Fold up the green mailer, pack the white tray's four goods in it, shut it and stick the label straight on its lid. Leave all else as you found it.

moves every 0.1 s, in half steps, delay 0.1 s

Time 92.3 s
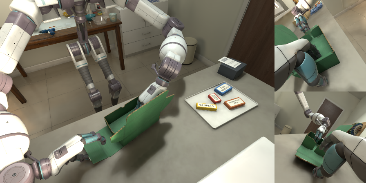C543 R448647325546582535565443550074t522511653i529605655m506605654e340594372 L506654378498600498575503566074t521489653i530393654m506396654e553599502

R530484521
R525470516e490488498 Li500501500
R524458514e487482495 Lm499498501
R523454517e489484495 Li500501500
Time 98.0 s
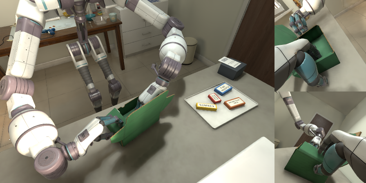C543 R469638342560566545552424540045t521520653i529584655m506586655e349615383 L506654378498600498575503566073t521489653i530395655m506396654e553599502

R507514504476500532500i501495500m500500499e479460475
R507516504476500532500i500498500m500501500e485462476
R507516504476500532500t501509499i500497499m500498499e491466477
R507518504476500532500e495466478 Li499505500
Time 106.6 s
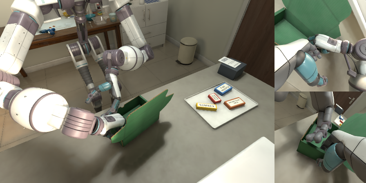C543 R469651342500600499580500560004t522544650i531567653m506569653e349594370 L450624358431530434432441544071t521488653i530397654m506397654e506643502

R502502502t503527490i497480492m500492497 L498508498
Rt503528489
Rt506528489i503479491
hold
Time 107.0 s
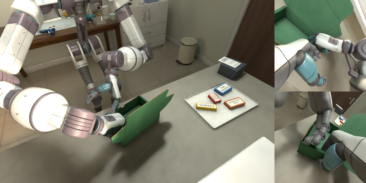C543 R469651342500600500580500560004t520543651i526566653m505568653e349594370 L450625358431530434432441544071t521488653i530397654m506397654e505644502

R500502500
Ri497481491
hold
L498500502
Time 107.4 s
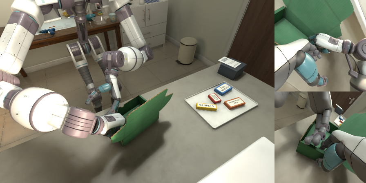C543 R469651342500600499580500560004t524543651i534565654m505568653e350594369 L450625358431530434432441544071t521488653i530397654m506397654e505644502

hold
L500500502
hold
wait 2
R500504500t502526490i495482491m501493497 L500510500
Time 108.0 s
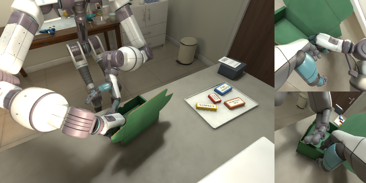C543 R469651342500600499580500560004t524543651i533566654m505568653e349594370 L450625358431530434432441544071t521488653i530397654m506397654e505644502

Rt501524491i495483492 L500520500
R500506500 L500524500
Rt505523492m500494497 L500520498e503500507
L500516498
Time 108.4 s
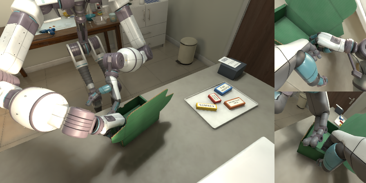C543 R469651342500600500580500560004t520543651i526566653m506568653e349594370 L450628359431530434432441544071t521488653i530397654m506397654e505644504

R500508498t505522493i503483493 L500516498
Rm501495498 L498516498
Ri501484493 L497516497m498495500
R500510502 L497514497m497494501
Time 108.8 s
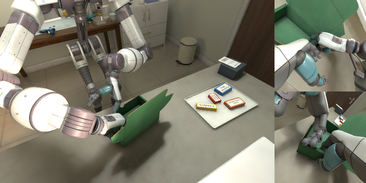C543 R469651342500600499580500560004t522543652i531566654m506568653e350594370 L450629359432530433431442544069t521488653i530397654m508401654e505644505

Lm497492501
hold
Lm496491501
Rt505518494i501485494 Lm496490501
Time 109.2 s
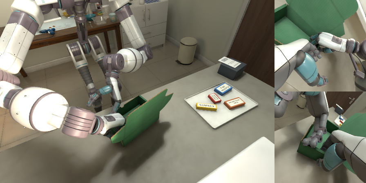C543 R469651342500600499580500560004t521543651i528566654m506568654e350594370 L450630359432530433431443544069t521488653i530397654m508401654e505644505

Rt504514495i502488495m500496498 L497516497m495490501
Rt504511497i502490496m500497499 L497518497m495489502
Rt503509497i501491496m500498499 L497520497
Rt503508498i499493497 L497522495m495488502
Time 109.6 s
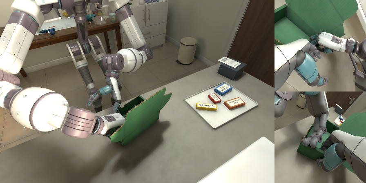C543 R469651342500600499580501560005t521542651i530566654m506568654e350594370 L450629359432530433431443544069t521488653i530397654m507400654e505644505

Rt503507499i499494498m500499500 L497524495m494487501
Rt503507499 L497526497
Lm494485501
Rt502509498i500493498m500497500 Lm493484501
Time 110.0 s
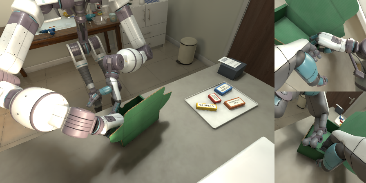C543 R469651342500600499580501560006t522541652i530566654m506569654e350594370 L450630359432530433431444545069t521488653i530397654m507401654e505645505

hold
Lm493483501
Rt502507498i500495498m500499499 Lm493482501
Rt501502499i500498499 Lm492481501
Rt500499500i500501500m500501500 Lm492481501
R500506498 Lm492480500
Ri500501500m500501500 L499526496
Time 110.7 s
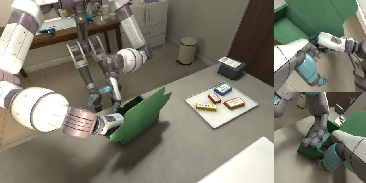C543 R469651342500600499580500560008t521540652i530567654m506569654e350595370 L450630359432530433430444545069t521488653i530397654m506400655e505645505

Rt500499500i500501500m500502500 Lm492480500
Rt500497500i500503500m500504500 Lm492479500
Rt500496500i500504500
Rt500497500i500504500m500504500 Lm492478500
Rt500499500i500507500m500505500
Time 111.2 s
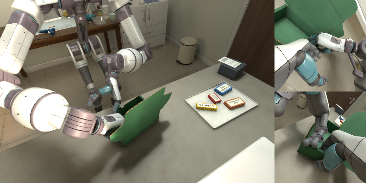C543 R469652342500600500580500561014t521537652i530570654m506572654e350595370 L450630359432530433430444545069t521488653i530397654m506399654e505645505

Rt500501500 Lm492477500
Rt500502501 L499528496
Rt500502501
Rt500502500 L499530496m492477500
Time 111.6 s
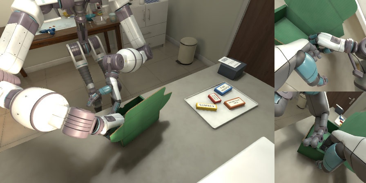C543 R469651343500600500580500561020t521537653i530576654m506577654e350595370 L450630359432530433430444545070t521488653i530397654m506399654e505645505

Lm492476500
R501506496t500501500
hold
Lm492475500
hold
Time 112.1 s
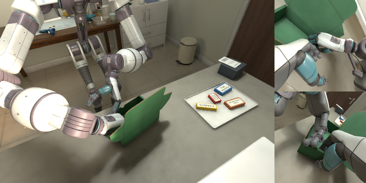C543 R469652343500600500580500561018t521538653i530577654m506577654e350595370 L450630359432530433430444545070t521488653i530397654m506399654e505645505

hold
Lm492474500
hold
R503504495
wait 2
Lm491474499
hold
Rt500502500i500499500m500498500
Rt500505500i500496500m500495500 L501530494
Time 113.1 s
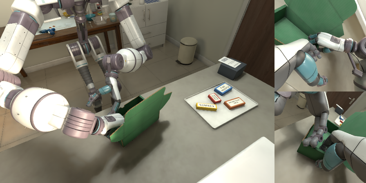C543 R469652342500600500580500561018t521538653i530577654m506577654e350595370 L450629359432530433430444545070t521488653i530397654m506398655e505645505

Rt500502500 L501526494
Rt500500499i500496500m500495500 L501524494
Rt500499500i500496500m500495500 L501518494m492474499
Ri500496500m500495500 L501496494
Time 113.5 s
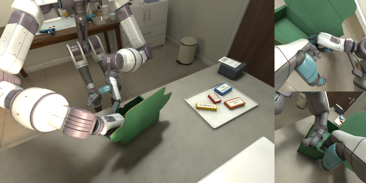C543 R469652342500600500580500561012t521539653i530572654m506572655e350595370 L450629359432530433430444545071t521488653i530397654m505396655e505645505

Ri500496500m500495500 L503472497505500505500m493476499e510488482
Ri500496500m500495500 L505454497503502503500m495482498
Ri500495500m500500499 L508442500503504497500m498487498
Rt500507498i500498499m500499499 L517444506504506484500m505509500
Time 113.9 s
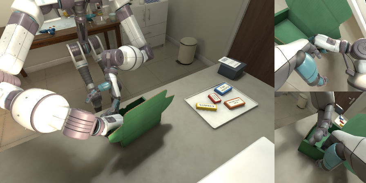C543 R470652342500600500580500561008t521539654i530568655m505566655e350595370 L450622358432531434431442544083t521488653i530397654m498373654e506643501

Rt501516496i500494497m501496498 L528454511504510472500m507517501
Rt502524493i499489495m501493497 L532464511504514466500m506519501e566448472
Rt502524492i499487494m501492496 L535470510504514464500m503516500e565446474
Rt502523492i499486494m500490496 L535472510504514464500e559446476
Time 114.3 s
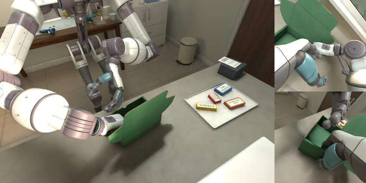C543 R469652342500600500580500561004t521543653i530567654m506567655e350595370 L456613361435546440424456548075t521488653i530397654m505389655e515635495

Ri499485494 L532472511504514464500e552448477
L532472511506514464500e552446477
Ri500486494 L532474511506512462500e548446478
L533472509504512462500e546444480
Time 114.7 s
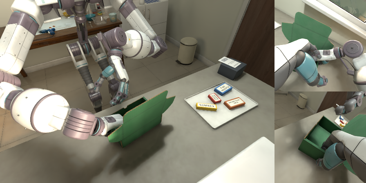C543 R469652342500600500580500561004t521542653i529567654m505566655e350595370 L463608363444564447420474554071t521488653i530397654m506396654e527624490

L530472511504514464500
L530474511506514464500
L532474511506512464500
L533472507506512464500
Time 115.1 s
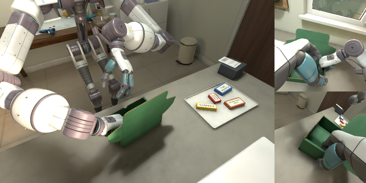C543 R469652342500600500580500561004t521542653i530566654m505566655e350595370 L470603366458578454421493561071t521488653i530397654m506396654e536613487

L534470502506512462500
L539468492508512463500e534432475
L543466483510510463500e530426468
L551460464514508466500e522422456
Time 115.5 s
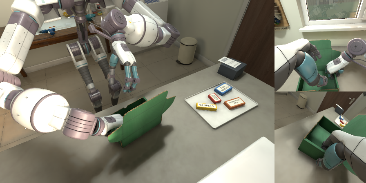C543 R469652342500600500580500561004t521542653i530566654m505566655e350595370 L479597366477589461427510567071t521488653i530397654m506396654e543601483

L557456447518506467500e510420445
L563452430520504468500e500414436
L563450422520502468500e493412433
L565452420519500469500e488412434
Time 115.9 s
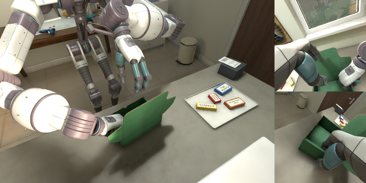C543 R469652342500600500580500561004t521542653i530566654m505566655e350595370 L492588355497596473433518572071t521488653i530397654m506396654e545585472

L561456428519500471500e485420441
L539470453513500480500
L514488483
hold
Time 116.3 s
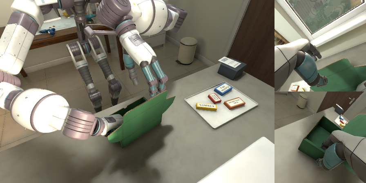C543 R469652342500600500580500561004t521542653i530566654m505566655e350595370 L503580344513598485436520574071t521488653i530397654m506396654e543569460

R500500500
hold
Rm501490495
R500500500 L500504498
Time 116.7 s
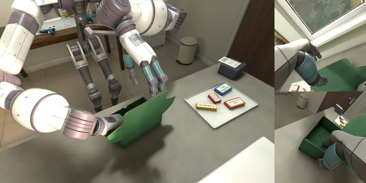C543 R469652342500600500580500561004t521542653i530566654m505566655e350595370 L503580344513598485436521574071t521488653i530397654m506396654e543569460

R500498502 L500504498
hold
R500498502
hold
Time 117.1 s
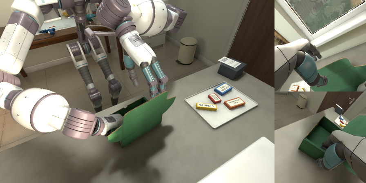C543 R469652342500600500580500561004t521542653i530566654m505566655e350595370 L503581344513598484436521574071t521488653i530397654m506396654e543569460

hold
L506512481507508506500t500497500i500503500m500503500
L512524464514516511500t500494500i500507500m500506500
L512532464514516511500t500490500i500510500m500509500
L507534477510512508500t500489500i500511500m500511500
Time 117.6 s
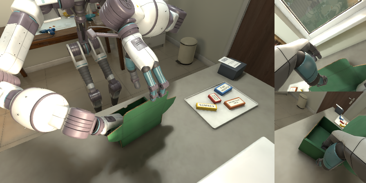C543 R469651342500600500580500561003t521542653i530566654m505566655e350595370 L504583340509599489439515578066t521485653i530400654m506399654e542569459

L502532492t500490500i500511500m500511500
L498528502t500491500i500511500m500511500
L495526503t500492500i500505500m500505500e503510507
L497526503t500493500i500504500m500505500
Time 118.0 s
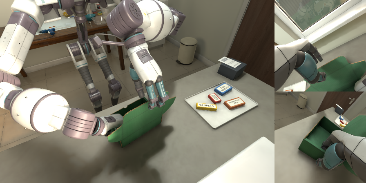C543 R469652342500600500580500561003t521542653i530566654m505566655e350595370 L504590338505600493443509582040t521473653i530413655m506412654e541572459

L500518502t500498500i500502500m500503500
Lt500498500
Li500502500m500501500
Lt501492498i500506498m500502499
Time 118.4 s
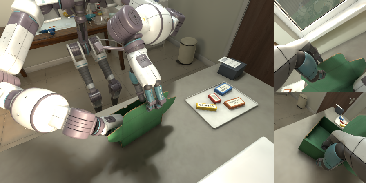C543 R469652342500600500580500561003t521542653i530566654m505566655e350595370 L504593338505600493443509582030t521468653i530418655m506417654e541573460

Lt500499500i501500500m500501500
Rt501523492i499487495m502490494 Lt500497500i500502500m500501500
Lt499504501i500497501m500499500
L502498500t500502501
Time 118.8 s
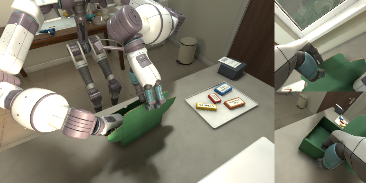C543 R469652342500600500580500561003t521542653i530566654m505566654e350595370 L504593338505600493443509582025t522465652i530420654m506418654e541573460

Lm500499500
Li500499500
hold
hold
Lt500496500i500503500m500503500
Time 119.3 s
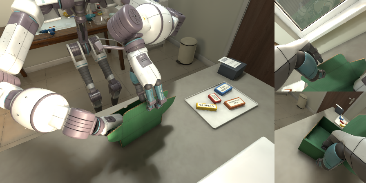C543 R469652342500600500580500561004t522542653i530567654m506566654e350595370 L504593338505600493443509582029t521467653i530418654m506417654e541573460

Lt500494500i500504500m500504500
Li500504500m500504500
Lt500495500i500505500m500504500
Lt500495500i500505500m500504500
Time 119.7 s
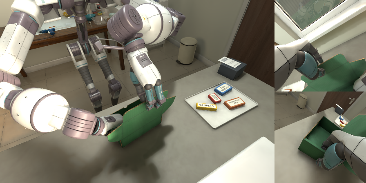C543 R469652342500600500580500561004t522542653i530567654m506566654e350595370 L504593338505600493443509582019t522461653i530422654m506421654e541573460

Lt500495500i500505500m500504500
Lt500495500i500505500m500504500
Lt500495500i500505500m500504500
Lt500495500i500505500m500504500
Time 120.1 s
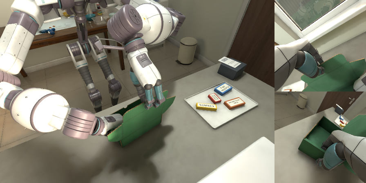C543 R469652342500600500580500561004t522542653i530567654m506566654e350595370 L504593338505600493443509582008t522456654i530428655m506426654e541573460

Lt500495500i500505500m500504500
Lt500495500i500505500m500505500
Lt500500499i500500499m500505500
Lt500498499i500502499m501500500
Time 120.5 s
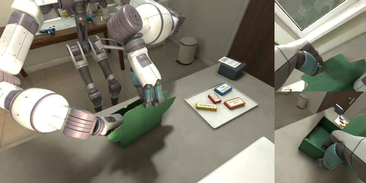C543 R469652342500600500580500561004t522542653i530567654m506566654e350595370 L504593338505600493443509582001t522452654i530432656m506431655e541573460

Lt500491497i500506498m500500499
Lt501485496i500509498m500501499
Lt501482495i499511497m500504498
Lt501484495i499511496
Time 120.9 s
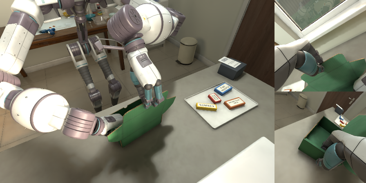C543 R469652342500600500580500561004t522542653i530567654m506566654e350595370 L504593338505600493443509582000t522451653i530432655m506431654e541573460

Lm500505498
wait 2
L497502505489500493500
L494502509480500487500
L493504513475500482500
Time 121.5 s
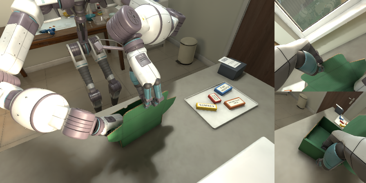C543 R469652342500600500580500561004t522542653i530567654m506566654e350595370 L504593339508599488443514581000t522450654i530432655m505431654e542574461

L495504511473500482500
L494508509473500482500
L494510507475500482500e511518525
L494514507475500482500e509520523
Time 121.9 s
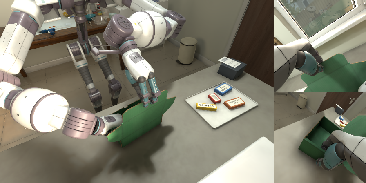C543 R469652342500600500580500560004t522542653i530567654m506566654e350595370 L503593340520594471446535577000t522450654i530431655m505430655e544578466

L496520507473500482500e509526525
L496526507473500482500e504532526
L498528508475500482500e503532525
L499534504475500482500t501488496i499514495m501508496e499536524
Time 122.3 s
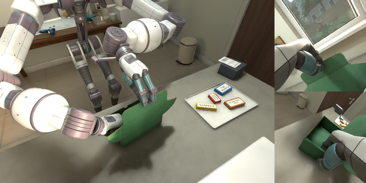C543 R469652342500600500580500560004t522542653i530567654m506566654e350595370 L502594341531584455452555568000t522448653i530430656m505429655e545582470

L502540502475500482500e497538522
L502544500473500482500e495538521
L504546499475500482500t501490497i499516495m501509496e494538519
L505546497475500482500e490538516
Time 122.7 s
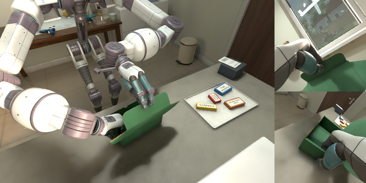C543 R469652342500600500580500560004t522542653i530567654m506566654e350595370 L502599341541569441460572557000t522447653i530430656m506429655e545589474

L505544495475500482500e487538513
L505546495475500484500e485536511
L506548493475500484500i500513495m500506497e484534509
L506550493473498482500e481534504
